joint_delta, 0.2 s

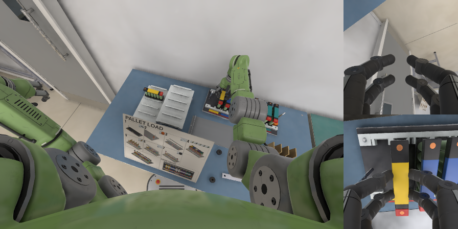R joints 13 28 43 15 147 103 -113, 620 -326 96, 0 -1 -100, -38 -92 1, 18, tips 18 -17 145, 18 17 146, -18 18 145, -18 -16 146. L joints 48 -12 73 86 111 162 13, 399 519 383, 38 32 -87, -65 76 0, 17, tips 18 16 146, 18 -17 147, -18 -17 146, -18 16 146. Torso joints 840. Base. Head 0 62. Camera 99 0 817, 47 0 -88, 0 -100 0

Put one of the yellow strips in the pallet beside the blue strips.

R500504489502505491504485t500517493i500474488m500474489r500527488 L500500500500500500500501t500500500i500500500m500500500r500500500 B500500500 E501500
